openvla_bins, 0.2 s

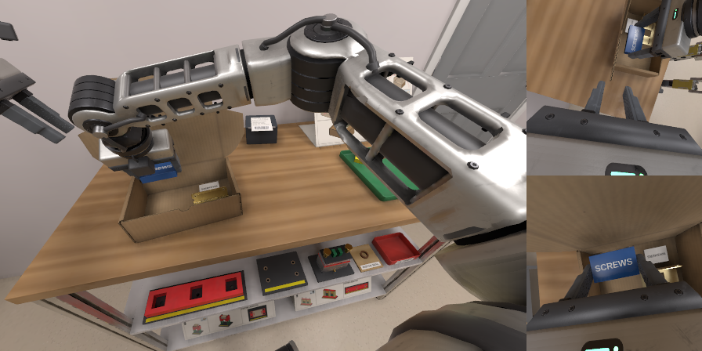R -245 -13 441, -16 37 91, 95 -21 25, 74. L -399 -88 368, 43 58 69, 32 62 -72, 34. Base. Head -22 40. Camera 1233, 0 -77 -64

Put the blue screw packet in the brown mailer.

128 151 147 128 128 128 149 128 128 128 128 128 128 78 128 128 128 128 128
